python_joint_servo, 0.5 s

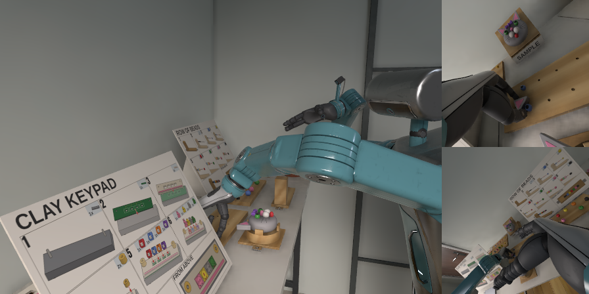R joints 96 52 -16 144 79 -86 149, 478 -127 312, 30 95 -12, 86 -32 -39, 96, tips 15 -12 123, 21 106 124, 4 106 125. L joints 138 26 -119 93 73 -62 82, 698 142 30, 0 0 -100, -99 -16 0, 14, tips 15 -25 124, 15 -65 125, 6 -44 72. Torso joints 62. Camera 451 915 408, 27 -95 -18, -96 -27 0
right.servo_j([1.679, 0.911, -0.286, 2.512, 1.374, -1.502, 2.608])
right.gripper.move(0.096)
right.move_thumb(0.015, -0.012, 0.123)
right.move_index(0.021, 0.106, 0.124)
right.move_middle(0.004, 0.106, 0.125)
left.servo_j([2.403, 0.458, -2.081, 1.615, 1.274, -1.082, 1.437])
left.gripper.move(0.014)
left.move_thumb(0.015, -0.025, 0.124)
left.move_index(0.015, -0.065, 0.125)
left.move_middle(0.006, -0.044, 0.072)
torso.move(0.062)

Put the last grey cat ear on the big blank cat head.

left.servo_j([2.432, 0.452, -2.056, 1.613, 1.310, -1.123, 1.426])
left.gripper.move(0.000)
left.move_thumb(0.015, -0.031, 0.123)
left.move_index(0.016, -0.060, 0.124)
left.move_middle(0.006, -0.044, 0.069)
